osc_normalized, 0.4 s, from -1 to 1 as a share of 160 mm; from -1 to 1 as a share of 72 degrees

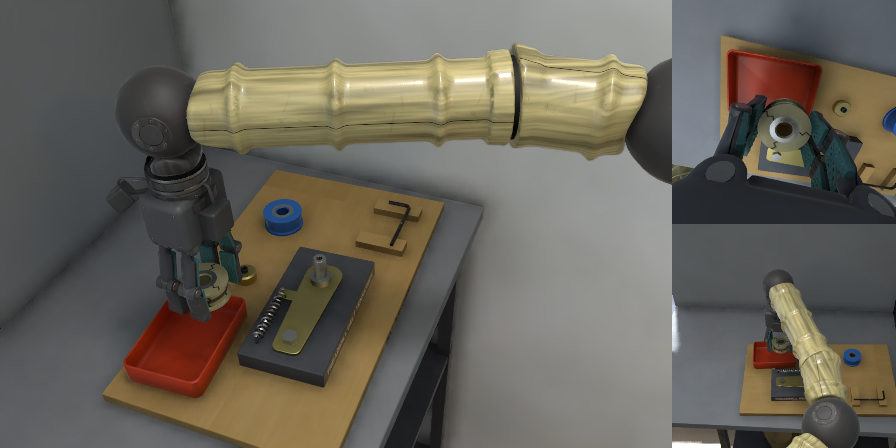R 730 360 110, 0 -1 -100, 76 -64 0, 55. Camera 142 322 660, 75 -16 -64, -24 -97 -5

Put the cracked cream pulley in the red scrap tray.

[-0.043, 0.182, -0.169, 0.005, 0.001, 0.093, 0.10]
